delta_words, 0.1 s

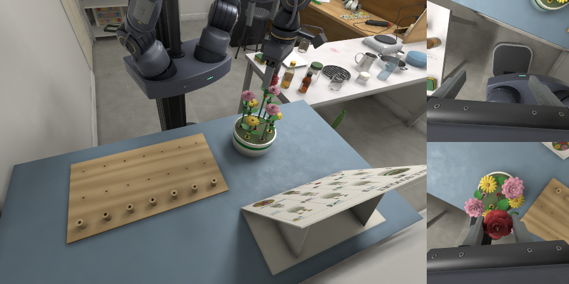R 188 342 535, 1 100 0, -56 1 -83, 45. L 193 282 840, 0 100 0, -81 0 -59, 110. Camera 632, 4 76 64, 100 -6 0

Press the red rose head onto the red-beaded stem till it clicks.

R left 1 up 8 tipaway 0 close 10 L up 1 tipaway 0
